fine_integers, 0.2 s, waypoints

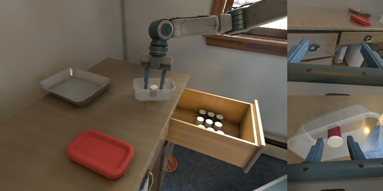R 490 -532 808, 20 29 -93, -82 57 0, 48. L 745 184 803, 34 -94 -7, -93 -35 11, 110. Camera 721 -43 1155, -29 -76 -58, -94 35 2
49034,-53166,80838,-13008,24896,2371,4833,74461,18385,80287,15574,-9704,13413,11000

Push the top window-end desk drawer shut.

48552,-52948,84362,-12627,25265,2273,4833,74459,18383,80284,15562,-9701,13427,11000
